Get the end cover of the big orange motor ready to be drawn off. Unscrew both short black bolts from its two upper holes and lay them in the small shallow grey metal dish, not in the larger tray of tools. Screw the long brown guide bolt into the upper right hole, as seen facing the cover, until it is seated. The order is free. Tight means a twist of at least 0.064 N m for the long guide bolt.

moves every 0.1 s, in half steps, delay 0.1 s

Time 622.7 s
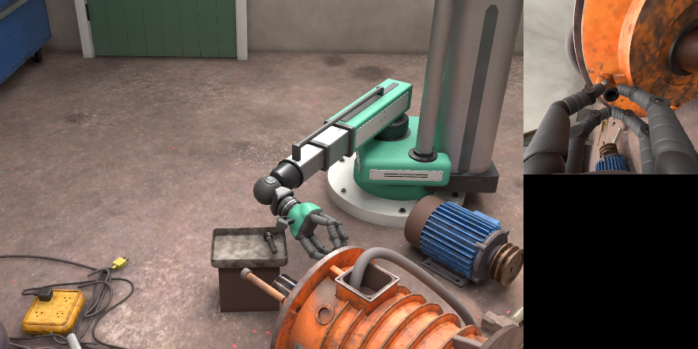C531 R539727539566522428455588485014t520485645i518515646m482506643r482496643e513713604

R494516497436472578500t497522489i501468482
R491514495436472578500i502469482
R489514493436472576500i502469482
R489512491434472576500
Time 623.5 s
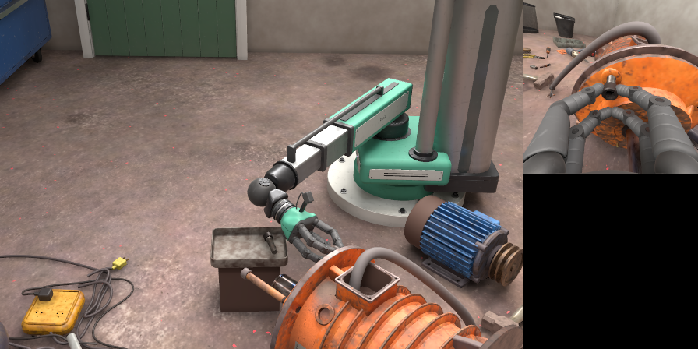C531 R535728537566526429435472429014t521484646i518514644m482506643r482496644e510713600

R500508496t499498500i500504501m500503500r500497500
Rt500497499i500503500m500503500r500497500
Rt499496499i500504500m500509501r500488501
Rt499495500i500505500m500510502r500487502
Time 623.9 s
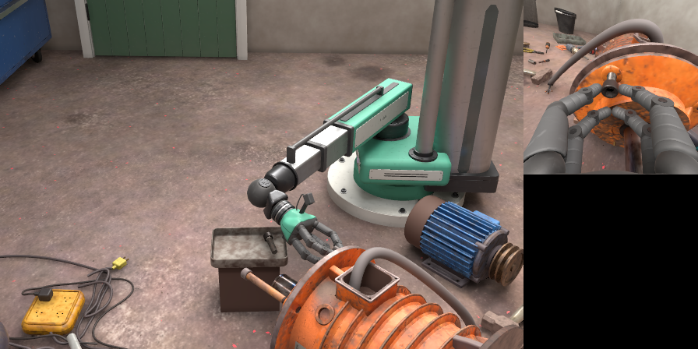C531 R535730537566527430437470429023t520480646i518519646m482509643r482493644e510713600

Rt498499501i500503501m500510503
Ri500501501r500493502
Rm500504501
hold
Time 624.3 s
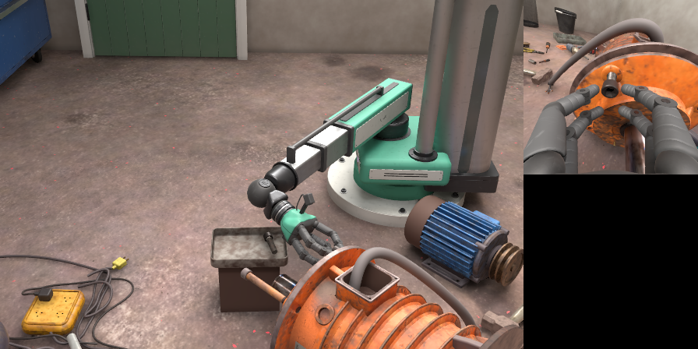C531 R535730537566527430437470429030t519477646i518523646m482520646r482480646e510713600

hold
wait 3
R505502506529512471500
R509502509558524439500
R513498511566528428500
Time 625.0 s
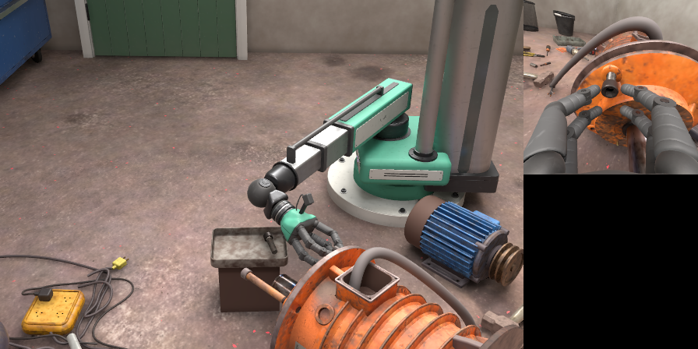C531 R535730537566528430432483429029t518478646i518522647m482522646r482478647e510713600

R513496511566528426500
R513494509566528426500
R511492507564526426500
R511490505564526424500
